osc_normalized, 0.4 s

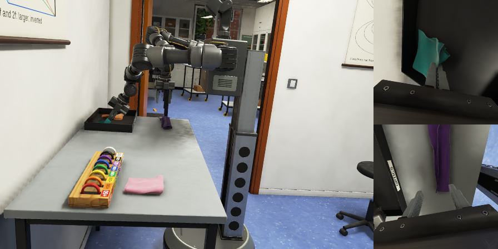R 343 -120 152, 0 1 -100, -98 -22 0, 61. L 630 3 47, 52 3 -86, -86 -5 -52, 3. Base. Camera 304 1627 464, -6 -97 -25, -100 4 9

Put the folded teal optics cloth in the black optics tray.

[0.000, 0.000, 0.000, 0.000, 0.000, 0.000, -0.11, -0.049, -0.001, -0.040, 0.005, -0.012, 0.001, 1.00, 0.000, 0.000, 0.000]
